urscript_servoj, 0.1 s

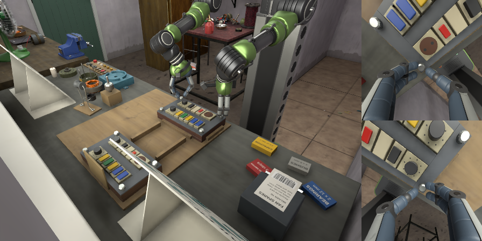R joints -7 25 53 33 -101 55, 553 -104 76, 1 0 -100, 67 -75 0, 14, tips 0 -16 145, 12 15 147, -12 15 147. L joints -7 26 52 30 -104 50, 551 110 77, 1 1 -100, -74 -67 -1, 15, tips 0 16 145, 12 -15 146, -12 -16 147. Torso joints 841. Base. Camera 1167 508 558, -57 -58 -59, -70 72 -3
servoj([-0.1215, 0.4325, 0.9327, 0.5704, -1.7668, 0.9561]) # right
rq_move(227) # right
set_thumb([0.000, -0.016, 0.145]) # right
set_index([0.012, 0.015, 0.147]) # right
set_middle([-0.012, 0.015, 0.147]) # right
servoj([-0.1253, 0.4456, 0.9158, 0.5193, -1.8137, 0.8722]) # left
rq_move(226) # left
set_thumb([0.000, 0.016, 0.145]) # left
set_index([0.012, -0.015, 0.146]) # left
set_middle([-0.012, -0.016, 0.147]) # left
set_torso([0.841])
set_base([0.000, 0.000, 0.0000])

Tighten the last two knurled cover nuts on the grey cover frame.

servoj([-0.1453, 0.4828, 0.8552, 0.4657, -1.8533, 0.7540]) # right
rq_move(226) # right
set_thumb([0.000, -0.015, 0.145]) # right
set_index([0.012, 0.016, 0.147]) # right
set_middle([-0.012, 0.016, 0.147]) # right
servoj([-0.0935, 0.3327, 1.0874, 0.6771, -1.5882, 1.3068]) # left
rq_move(224) # left
set_index([0.012, -0.015, 0.147]) # left
